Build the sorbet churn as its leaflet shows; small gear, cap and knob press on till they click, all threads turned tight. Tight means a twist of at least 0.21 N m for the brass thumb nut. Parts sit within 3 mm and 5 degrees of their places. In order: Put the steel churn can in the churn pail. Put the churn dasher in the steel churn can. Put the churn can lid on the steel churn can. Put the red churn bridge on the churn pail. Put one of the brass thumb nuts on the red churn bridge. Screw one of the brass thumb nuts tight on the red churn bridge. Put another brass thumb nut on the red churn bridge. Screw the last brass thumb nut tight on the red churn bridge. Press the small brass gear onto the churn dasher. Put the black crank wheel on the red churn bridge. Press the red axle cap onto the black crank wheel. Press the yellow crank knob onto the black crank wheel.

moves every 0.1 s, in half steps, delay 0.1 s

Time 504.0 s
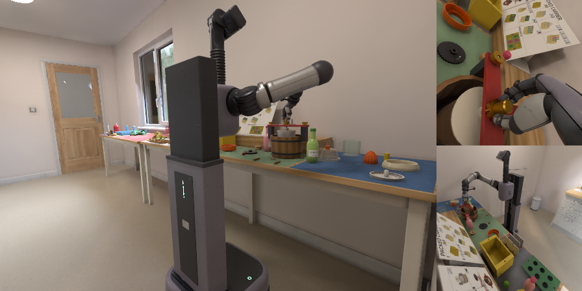C508 R600510553501600502490498600022t512520605i520555605m506555605r491536547e599462455

Rr500499504
Ri500502501r500499505
Rr500499504
R498482501r500499504e499500498
R498452501e497494499
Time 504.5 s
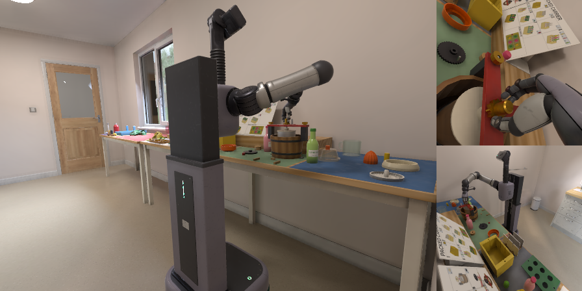C508 R600509553501600502490498600030t512518605i521560606m506560605r491534554e599462455

R488422508
R471406520
R443422539498500501500t500498500i499503500m499503500
R415460562
R390502578t500495500i500506500m500505500e483464579
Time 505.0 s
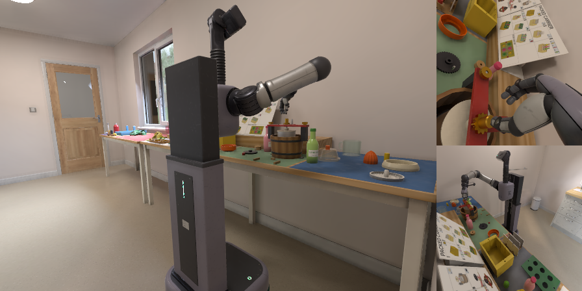C508 R594496558501600502491498600033t512517605i520562606m505562605r491534555e597456460

R379532588498498501500
R373544590
R373548590
R373552590e460480613
R374560587498500501500
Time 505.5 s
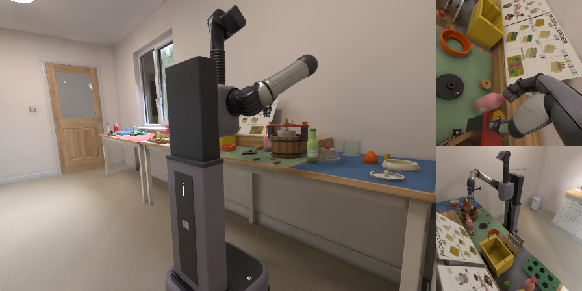C508 R574502573500600501490499599041t512513605i520566606m506566605r491534555e593451475

R385574580
R402592568
R424608553500498500500e461522590
R448622535e473534573
R471628520e481540560
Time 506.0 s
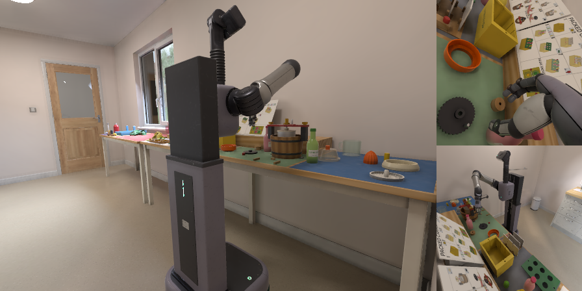C508 R555518587500600500490500599041t512513605i520566606m506566605r491534555e584450496

R484632509e487544552
R492626502e489546545
R496612499e493546538
R497584499
R497550499
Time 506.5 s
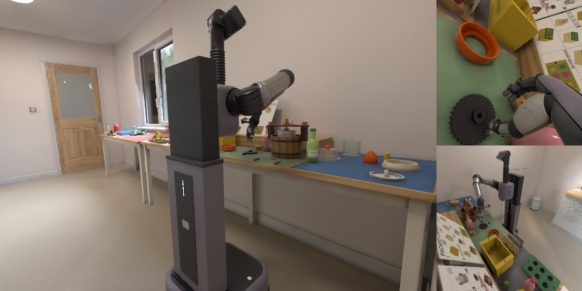C508 R552543589500600500489500599041t512513605i520566606m506566605r491534555e581460507

hold
hold
hold
hold
R500516500
R502532499
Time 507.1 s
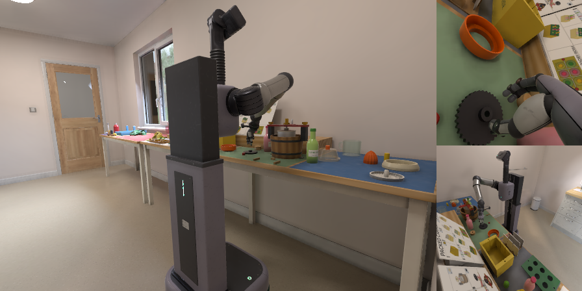C508 R552546588500600500489500599041t512513605i520566606m506566605r491534555e581462508

R502544499
R502546499
R500546500
R500542500
R498530501
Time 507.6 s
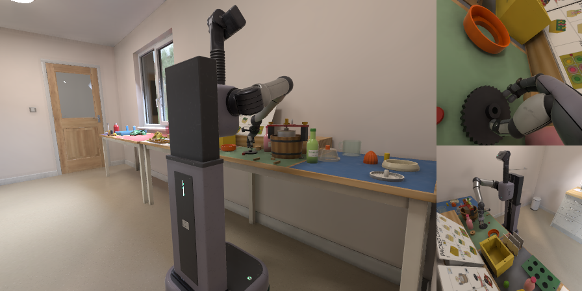C508 R553554588500600500489500599041t512513605i520566606m506566605r491534555e582468510

hold
R498506501
Rt501506500i500495500m500496500
Rt501507500i500494500m500495500
Ri500494500m500495500
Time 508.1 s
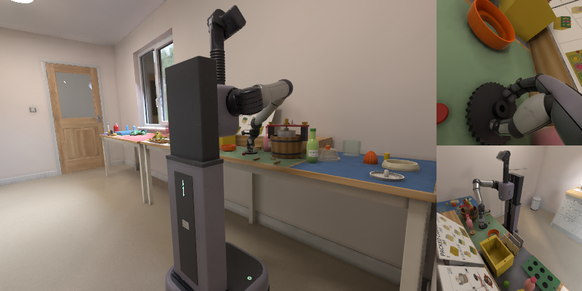C508 R552557589500600500489500599036t512516605i520564606m506564605r491534555e582469511

Rt500505500i500493500m500495500
Rt500505500i500493500m500495500
Rt500502500i500493500m500495500
Rt500499500i499492500m500495500
Ri499492500m500495500
